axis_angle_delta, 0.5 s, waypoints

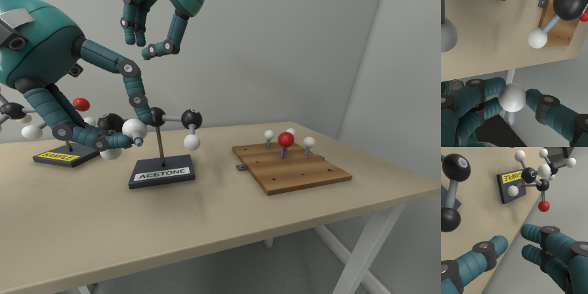R 534 152 1078, 24 71 -66, 23 62 75, 12, tips 0 -15 146, 12 14 147, -12 14 147. L 390 119 972, 7 -68 -73, 36 -66 66, 18, tips 0 18 145, 12 -17 146, -12 -18 146. Base. Head 2 24. Camera 198 3 1030, 91 3 -40, 4 -100 0

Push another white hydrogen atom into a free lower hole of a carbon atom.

right position: -7.2 -0.5 -7.0; rotation: 0.09 0.41 -0.91 0.2; gripper: 1.3; thumb: 0.0 0.0 0.0; index: 0.0 0.0 0.0; middle: 0.0 0.0 0.0
left position: -1.2 8.7 -2.5; rotation: -0.82 0.29 0.49 33.1; gripper: 0.4; thumb: 0.0 -1.9 -0.8; index: 0.0 1.4 -0.5; middle: 0.0 1.7 -0.6
